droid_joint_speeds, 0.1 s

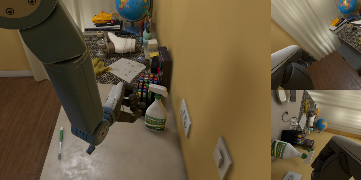R joints -17 129 -56 122 -38 -62 105, 462 -845 1050, 32 -84 -43, 94 32 7, 0, tips 29 63 129, 24 78 180, 9 61 115, -14 55 99, -31 54 87. L joints 85 11 -62 83 46 -99 58, 842 -65 1248, 0 0 -100, -100 0 0, 136, tips 22 16 175, 30 -149 177, 6 -149 178, -18 -150 173, -40 -147 146. Torso joints 439. Camera -161 -797 1670, 76 -3 -65, -3 -100 1

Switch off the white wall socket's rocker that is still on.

[0.00, 0.00, 0.00, 0.00, 0.00, 0.00, 0.00, 0.25, -0.020, -0.339, 0.008, 0.021, 0.123, -0.030, -0.001, 0.433, 0.122, -0.019, 0.505, 0.258, -0.047, 0.341, 0.296, 0.00, 0.00, 0.00, 0.00, 0.00, 0.00, 0.00, 0.00, 0.000, 0.000, 0.000, 0.000, 0.000, 0.000, 0.000, 0.000, 0.000, 0.000, 0.000, 0.000, 0.000, 0.000, 0.000, 0.000]
